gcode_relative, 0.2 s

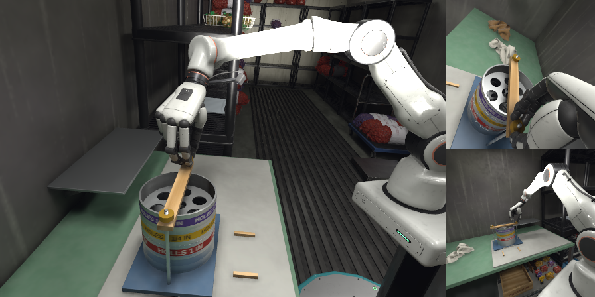R 738 -128 230, -1 1 -100, 62 78 0, 17, tips 18 46 176, 34 83 178, 9 86 178, -14 58 83, -30 58 75. Base. Camera 817 531 571, -23 -87 -43, -97 23 6

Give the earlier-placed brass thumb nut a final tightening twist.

G91 G1 X-0.2 Y0.4 Z-0.1 A0.0 B-0.1 C-16.2 S2.3
M100 (little) -0.3 0.4 -1.1
